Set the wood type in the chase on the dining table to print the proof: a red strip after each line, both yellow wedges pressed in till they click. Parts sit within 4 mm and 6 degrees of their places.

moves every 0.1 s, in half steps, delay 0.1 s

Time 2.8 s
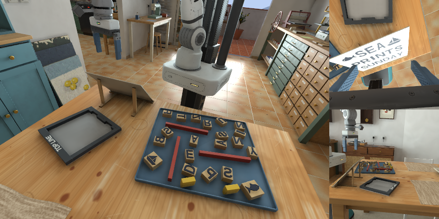C536 R446555410501600500419500559110e511448448

R499542503e522532526
R501542504e521532525
R501536509e519534521
R503522515e518532517
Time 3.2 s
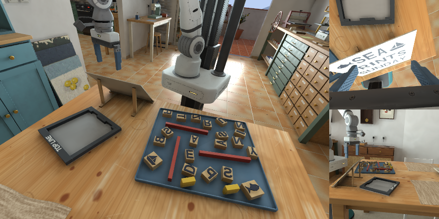C536 R446564408501600501419500559110e512456450

hold
hold
R499506491
hold
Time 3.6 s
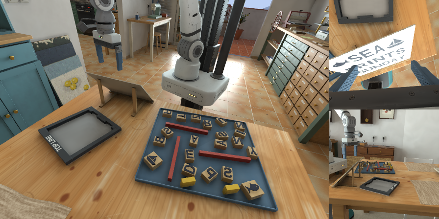C536 R446565411500600500419501559110e514461452

hold
R495488489500492500460
R487472480500482500460
R475476454500468500460
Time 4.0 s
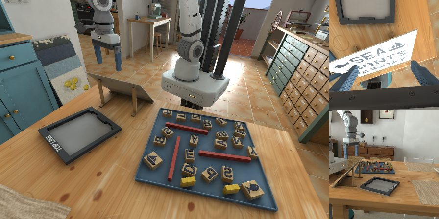C536 R446564409501600500417500556104e513461451

R463498424500454500460
R452516400500442500460
R446526387501434502460
R445536386501430502461
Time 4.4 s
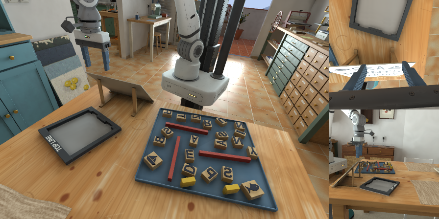C536 R437563393501600500403501524068e506465443

R444548391500428500500
R442560397498428501500
R442574392498430501500
R443582387498430501500
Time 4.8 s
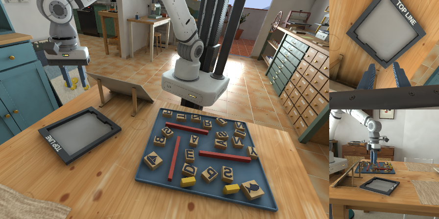C536 R425573371500600501404501473033e492477428

R444582391498430501500
R448576402498436501500
R456576414498446501500
R469576437498460501500
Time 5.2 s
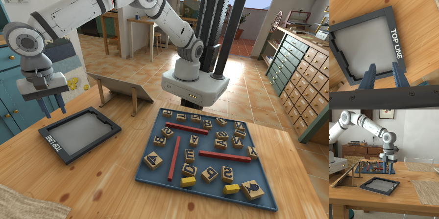C536 R414589350501600501427501432033e479499411

R479570461498476501500
R489544483498488501500
R496518493
hold
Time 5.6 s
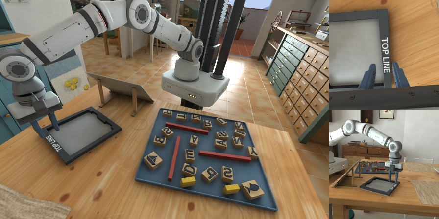C536 R411600343501600500439500421033e474514404

hold
hold
hold
R501504497
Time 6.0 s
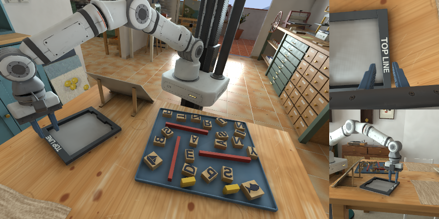C536 R410600343500600500439500421033e474514404

hold
hold
R499504498
hold
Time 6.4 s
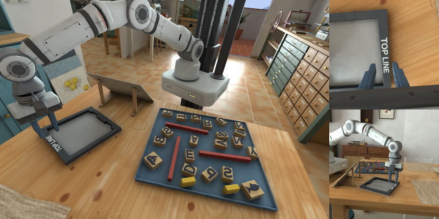C536 R411600342500600500439500421033e474514404

hold
hold
hold
hold
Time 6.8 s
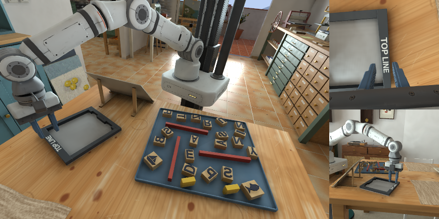C536 R410600342500600500439500421033e474514404

hold
hold
R493520500501502502500
R486536500501504502500
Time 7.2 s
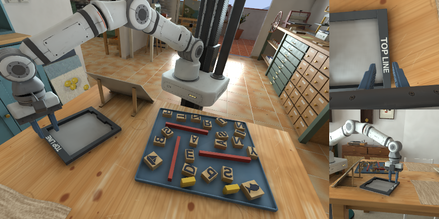C536 R410601343500600500438500421033e474515404

R488546500
R494544499
R502540499
R501534497
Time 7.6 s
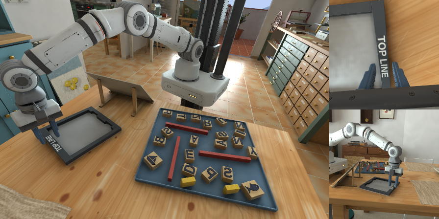C536 R409609343500600500437500422033e472520403

R501522497
R499514498
hold
hold
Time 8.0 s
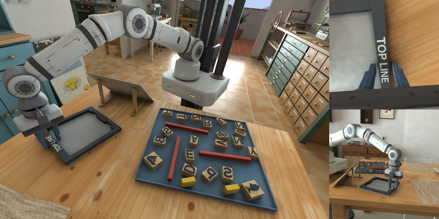C536 R409612343500600500437500422033e472521402

R501502497500500500478
hold
hold
R500504500
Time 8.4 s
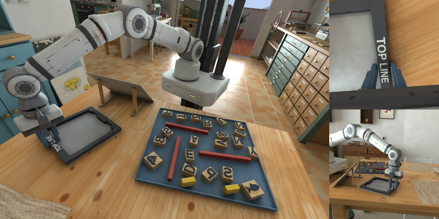C536 R409612343500600500437500422022e472521402

hold
hold
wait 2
R498502497
R496502493
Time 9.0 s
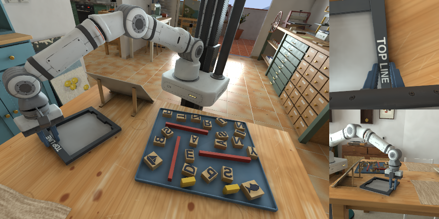C536 R409612343500600500437500422022e472521402

R490502488
R485502481
R480502473
R478502469
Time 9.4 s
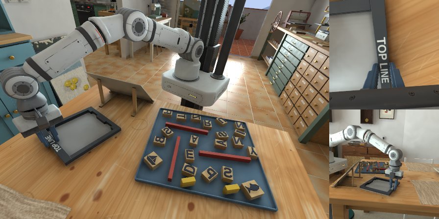C536 R408612342501600501438502422022e471524401

R478502469
R479500471
hold
hold
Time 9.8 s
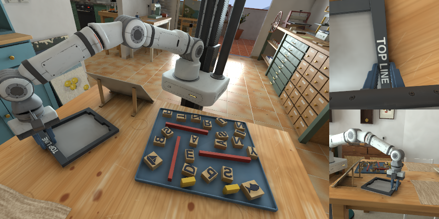C536 R407612340502600502438503422022e470530400

hold
hold
R496502491
R501504497498500501512
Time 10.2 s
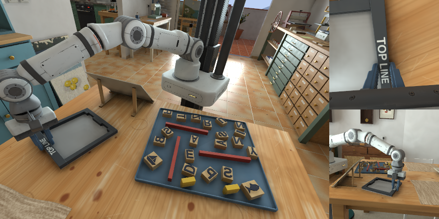C536 R406612339500600501438501422022e470529400

R502504499
hold
hold
R501500497
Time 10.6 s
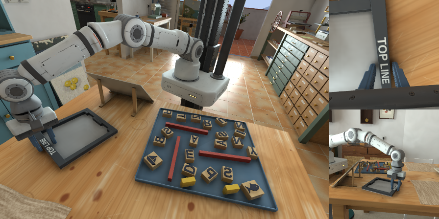C536 R406612339500600500438500422034e470528400

R499488496
R499472496500500500516
R499460498
R502454499500502500500
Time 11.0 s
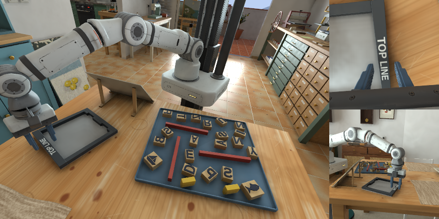C536 R406608339500600500438500422047e471527401

R512432497500506500500
R530412495500510500500
R558408491500520500500
R582420487500532500500
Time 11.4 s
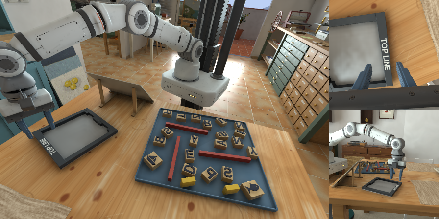C536 R410593339500600500434500425050e474518402

R604436485500540500500
R618450483500544500500
R625468483502548499500
R626482480502548499500
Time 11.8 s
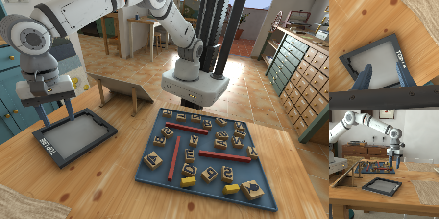C536 R435579335499600500413499451050e491495405

R624494482501548497500
R624496482499548498500
R624500482499548498500
R626502480500548500500
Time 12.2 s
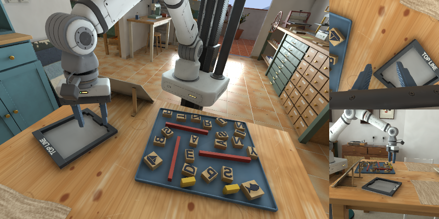C536 R458577332499600500402499480050e501487406

R624504482502548499500
R624504482501548497500
R624504482499548498500
R625504483499548498500
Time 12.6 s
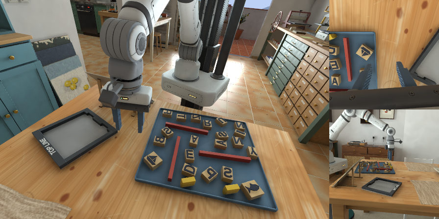C536 R484577329499600500401499514050e514481406

R625504483499548498500
R624504482501548497500
R624504482502548499500
R626504480502548499500
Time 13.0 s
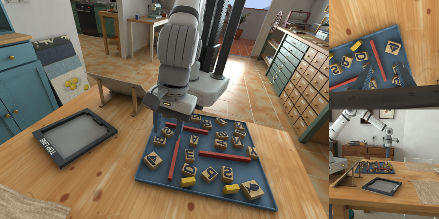C536 R509577325500600500412500547050e525478406

R626504480499548498500
R624504482499548498500
R623504484499548498500
R624504482499548498500
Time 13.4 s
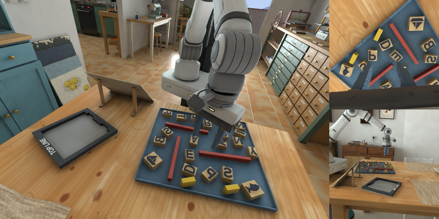C536 R535577322499600500432499574050e537478405

R624504482499548498500
R624504482502546499500
R612504485502542499500
R596504486499538498500
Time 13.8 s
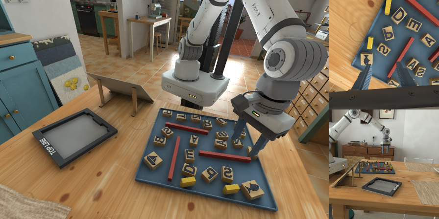C536 R561577318499600501460499592050e548481402

R567504490499528498500
R543504493499516498500
R520504494500508500500
hold
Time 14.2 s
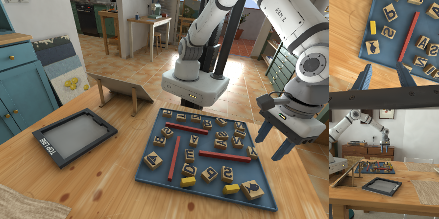C536 R574578317499600500477500597050e555484400

hold
hold
hold
R499506496501498497500
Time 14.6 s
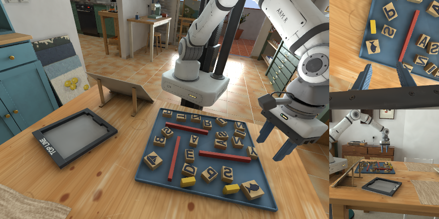C536 R574578317499600500478500597050e555484400

R498510489
R496518483500498500500
R496528476500496500500
R495546470500496500500
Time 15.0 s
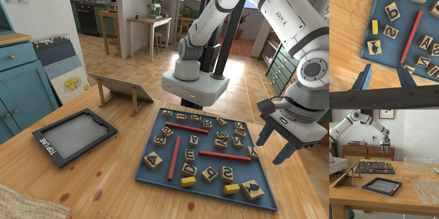C536 R573580314500600500476500597050e555487397

R493564467500494500500
R494574468
R497576473500496500500
R497576481
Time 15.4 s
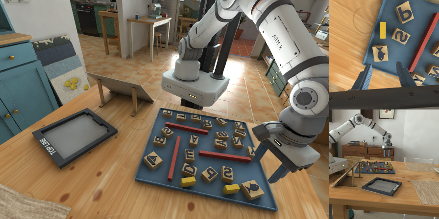C536 R572592308500600500473500596050e556494391

R498570487500498500500
R497544492
hold
R499504498
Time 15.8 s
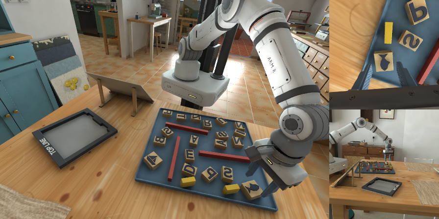C536 R572603306500600500472500596050e556501386

hold
hold
hold
R499516498
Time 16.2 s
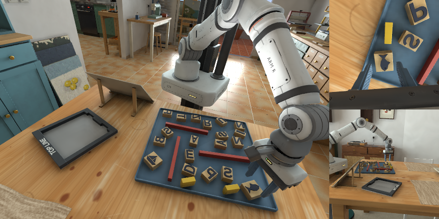C536 R572603306500600500472500596050e556501386

R501526497
R501530497
R501524497
R499516498
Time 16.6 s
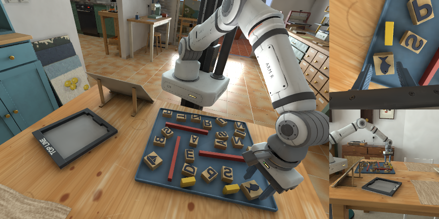C536 R572608306500600500472500596050e556503384

R499510498
hold
R500504500500500500483
hold
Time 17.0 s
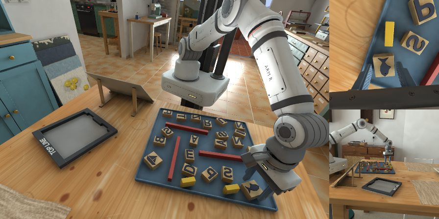C536 R572608306500600500472500596047e556504384

R501504497
hold
hold
hold
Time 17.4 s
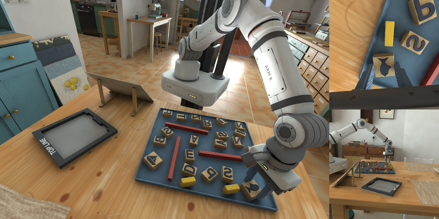C536 R572608306500600500472500596041e557504384

R499484498500500500490
R497466499500498500500
R487456502500494500500
R471462507500490500500
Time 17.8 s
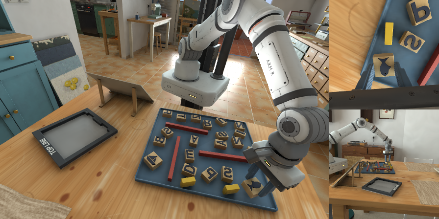C536 R572603306500600500471500596041e556502385

R442472514500480500500
R416480521500470500500
R393488526503462501500
R381496530503456501500
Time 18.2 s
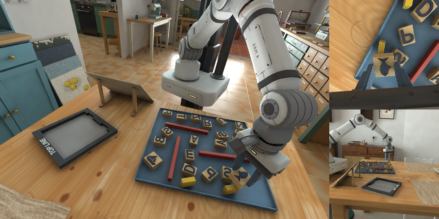C536 R558597310500600499455501589041e550495389

R374502534501454502500
R373502535498452501500
R373502532501452502500
R373504532501454502500
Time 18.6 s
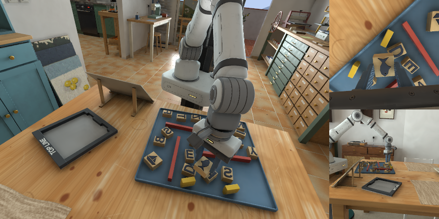C536 R532597317501600499428501570041e538488394

R373504532501454502500
R374502534500452500500
R373504532501452502500
R373504532501452502500
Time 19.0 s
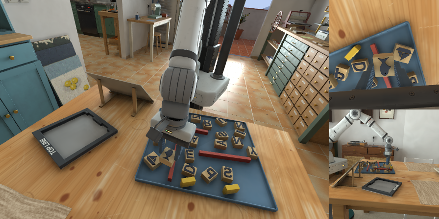C536 R506597325501600500409501542041e525486398

R373504532501454502500
R373502532501454502500
R373504532501452502500
R373504532500452500500
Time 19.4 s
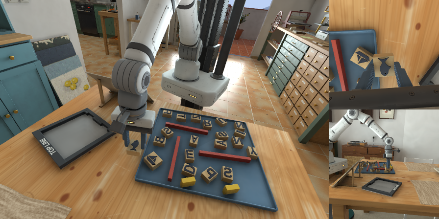C536 R480597332500600500401500510041e512486401

R374504534500454500500
R374504534499454503500
R375504531499452503500
R375504531501452502500
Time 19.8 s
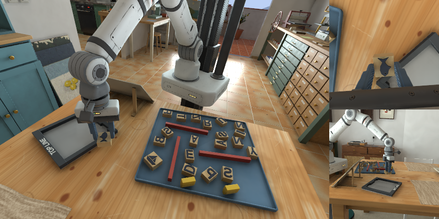C536 R454597339500600500403500477041e499490404

R373504532501452502500
R374504534501454502500
R374506534500454500500
R376508533500454500500
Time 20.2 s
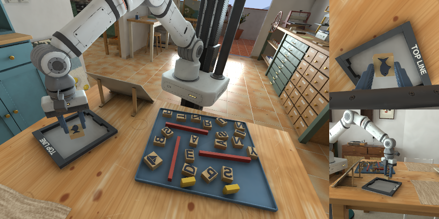C536 R425597348501600500418501442041e482499408

R385514529501458502500
R404518524499464503500
R432520516499474503500
R456518509500482500500
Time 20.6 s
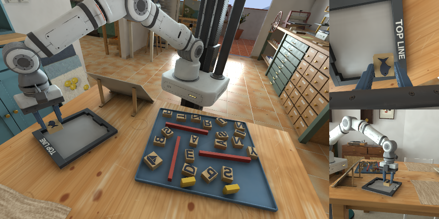C536 R406599353500600500435500424041e473509409

R481512503
hold
hold
hold
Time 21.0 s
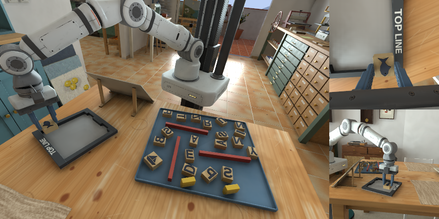C536 R402601354501600500439501421041e469514409

R496506498501502502500
R494510499
R496518498500502500500
R499528498
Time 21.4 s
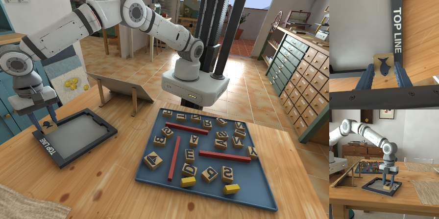C536 R401602354500600500438500421041e469514409

R501532497
R499532498
R495522496
R491514497
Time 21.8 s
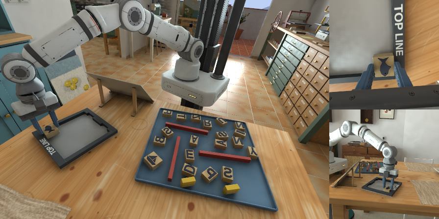C536 R401607354500600500438501422041e468517409

hold
hold
hold
hold
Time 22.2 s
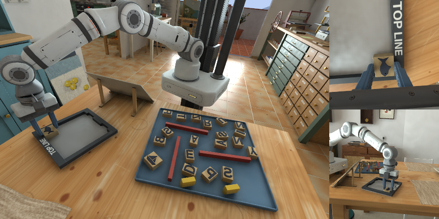C536 R400608354501600500438501422041e467519408

R501504497498500501510
R501504497498500501503
R501502497
R501494497
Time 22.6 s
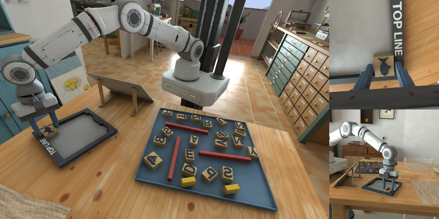C536 R400608354500600500438500422044e468518408

R501484497
R502482499
R502482499500502500506
R513470498502506499500
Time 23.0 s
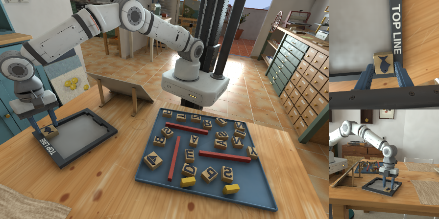C536 R400605354500600500438500422044e468517409

R531454499502514499500
R562454503500528500500
R587466505500540500500
R611482506500552500500
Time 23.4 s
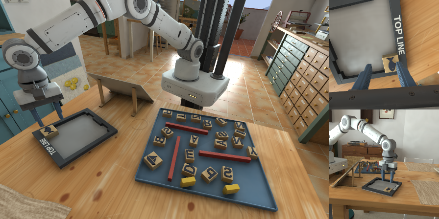C536 R409596354500600500427500432050e473507410

R626492507500560500500
R634498508502562499500
R634500508501562497500
R633504507501564497500
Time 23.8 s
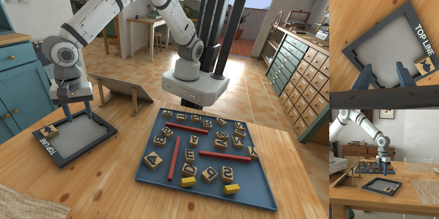C536 R439594356500600500404500472050e491486414

R633504507499564498500
R636502507500562500500
R636502507502562499500
R633502507501564497500
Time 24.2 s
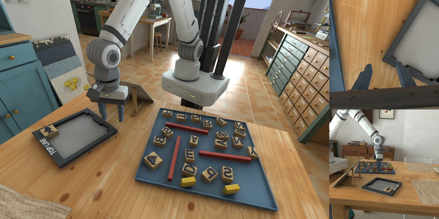C536 R463594358499600500401499512050e502478416

R633504507501564497500
R633508507501564497500
R633516507501562497500
R620528505499556498500
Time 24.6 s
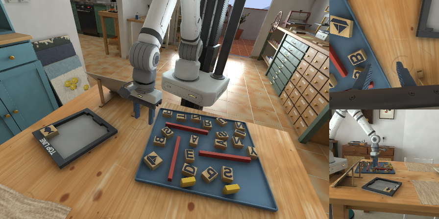C536 R491594360500600500416500554050e516472419

R603536505499550498500
R573540503501536497500
R545538499501522497500
R521526499500510500500
